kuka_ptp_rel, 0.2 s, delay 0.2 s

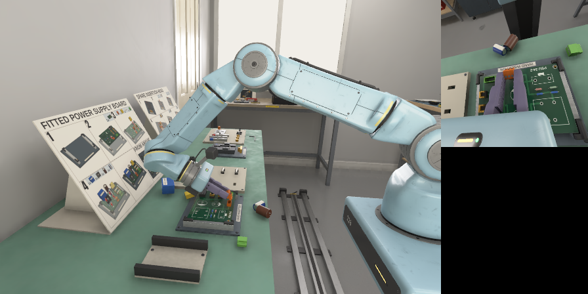R joints 13 64 13 78 -57 125 -40, 503 -67 55, -87 -1 -49, 0 100 -1, 15. Torso joints 584. Camera 433 580 383, 12 -95 -29, -99 -13 2

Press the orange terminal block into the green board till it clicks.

PTP_REL {A1 1.63, A2 -3.73, A3 1.72, A4 5.29, A5 4.67, A6 -11.83, A7 6.76}
GRIP(0.0)
